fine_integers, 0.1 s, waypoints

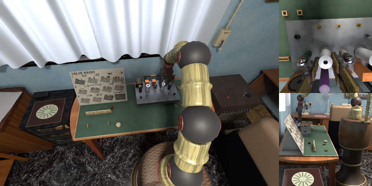R 658 -181 133, 1 1 -100, 11 99 1, 36. Base. Camera 49 173 959, 56 -13 -82, -23 -97 0
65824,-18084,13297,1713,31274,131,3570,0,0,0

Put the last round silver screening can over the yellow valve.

65806,-18049,13153,1713,31254,88,4587,54,-7,0
